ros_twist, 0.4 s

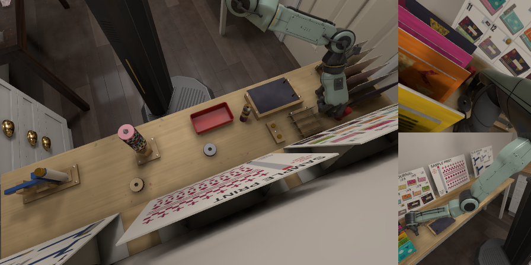R 738 -165 1, 0 0 -100, 42 -91 0, 30, tips 22 22 130, 22 90 131, 8 52 90, -13 48 80. Base. Camera 359 -653 740, -12 34 -93, 97 22 -4

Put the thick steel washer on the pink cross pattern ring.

twist: {linear: {x: 0.000, y: 0.000, z: 0.000}, angular: {x: 0.00, y: 0.00, z: 0.00}}
gripper: {position: 0.021}
thumb: {thumb_x: 0.001, thumb_y: 0.005, thumb_z: 0.000}
index: {index_x: 0.003, index_y: -0.016, index_z: 0.000}
middle: {middle_x: 0.000, middle_y: 0.000, middle_z: 0.000}
ring: {ring_x: 0.000, ring_y: 0.000, ring_z: 0.000}
cmd_vel: {linear: {x: 0.000, y: 0.000}, angular: {z: 0.000}}
